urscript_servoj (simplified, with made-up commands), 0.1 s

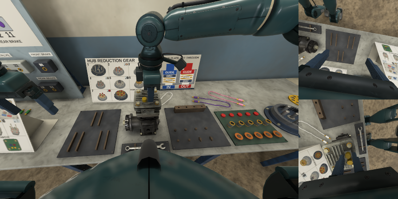R joints 118 16 -102 102 116 -81 -12, 383 -5 1062, 0 0 -100, -100 -6 0, 24. L joints 94 86 -68 128 107 -110 44, 301 356 1079, 0 0 -100, 0 100 0, 110. Torso joints 393. Base. Head 0 46. Camera 110 0 1322, 70 0 -72, 0 -100 0
right: servoj([2.0625, 0.2825, -1.7860, 1.7854, 2.0248, -1.4144, -0.2176])
right: rq_move(200)
left: servoj([1.6346, 1.5094, -1.1797, 2.2256, 1.8650, -1.9241, 0.7702])
left: rq_move(1)
set_torso([0.393])
set_base([0.000, 0.000, 0.0000])
set_head([-0.0017, 0.7998])

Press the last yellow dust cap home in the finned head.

right: servoj([2.1111, 0.3294, -1.7343, 1.7889, 2.0772, -1.4886, -0.2370])
right: rq_move(113)
left: servoj([1.6351, 1.5085, -1.1792, 2.2265, 1.8656, -1.9246, 0.7722])
set_base([0.000, 0.000, -0.0001])
set_head([-0.0035, 0.7980])
